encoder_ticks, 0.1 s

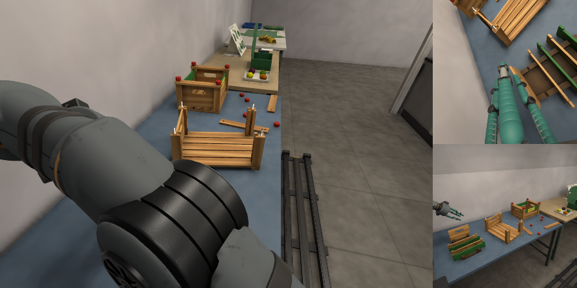R joints -21 40 53 40 -68 80 51, 697 -320 1027, 11 -73 -68, -99 -14 -1, 42. Torso joints 683. Base. Camera 394 73 1361, 17 -81 -56, -97 -22 3
1810,2505,2654,2499,1279,2962,2624,42,683,0,0,2048

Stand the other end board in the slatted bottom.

1776,2529,2668,2513,1267,2956,2665,42,683,0,0,2048
